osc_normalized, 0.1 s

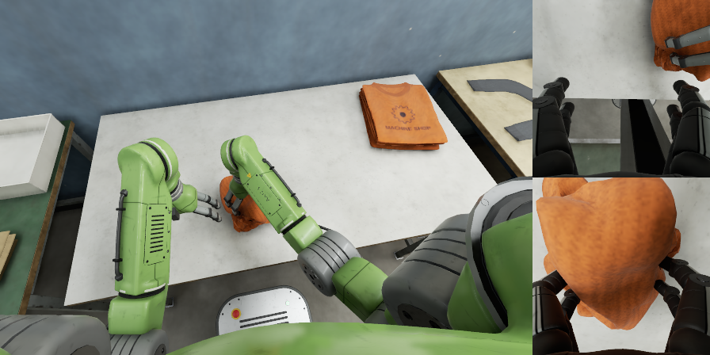R 443 -13 73, 0 -1 -100, -50 87 0, 91, tips 18 -53 147, 18 53 147, -18 53 147, -18 -53 147. L 360 145 199, 0 0 -100, 0 -100 0, 126, tips 18 74 147, 18 -74 147, -18 -74 147, -18 74 147. Base. Head -10 60. Camera 97 -12 806, 49 -9 -87, -18 -98 0

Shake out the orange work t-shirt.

[0.000, 0.000, 0.000, 0.000, 0.000, 0.000, -0.42, 0.000, 0.000, 0.000, 0.000, 0.000, 0.000, 0.000, 0.000, 0.000, 0.000, 0.000, 0.000, 0.000, 0.000, 0.000, 0.000, 0.000, 0.000, -1.00, 0.000, 0.000, 0.000, 0.000, 0.000, 0.000, 0.000, 0.000, 0.000, 0.000, 0.000, 0.000, 0.000, 0.000, 0.000, 0.000, 0.000]
